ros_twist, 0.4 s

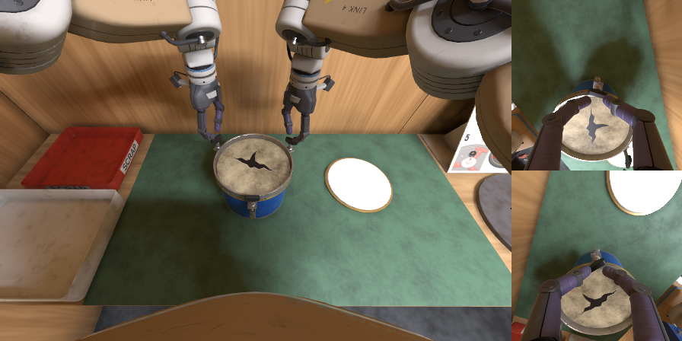R 499 -99 200, 0 0 -100, -91 -42 0, 16, tips 0 -17 146, 0 16 147. L 501 112 210, 0 0 -100, 93 -36 0, 17, tips 0 17 146, 0 -16 146. Base. Head 0 53. Camera 96 0 580, 59 0 -80, 0 -100 0

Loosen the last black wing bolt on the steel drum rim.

right_twist: {linear: {x: 0.001, y: 0.000, z: 0.000}, angular: {x: 0.00, y: 0.00, z: -2.03}}
right_gripper: {position: 0.017}
right_thumb: {thumb_x: 0.000, thumb_y: 0.000, thumb_z: 0.000}
right_index: {index_x: 0.000, index_y: 0.000, index_z: 0.000}
left_twist: {linear: {x: -0.093, y: -0.052, z: -0.004}, angular: {x: 0.00, y: 0.00, z: -1.01}}
left_gripper: {position: 0.017}
left_thumb: {thumb_x: 0.000, thumb_y: 0.000, thumb_z: 0.000}
left_index: {index_x: 0.000, index_y: 0.000, index_z: 0.000}
cmd_vel: {linear: {x: 0.000, y: 0.000}, angular: {z: 0.000}}
head: {pan: 0.00, tilt: 0.00}
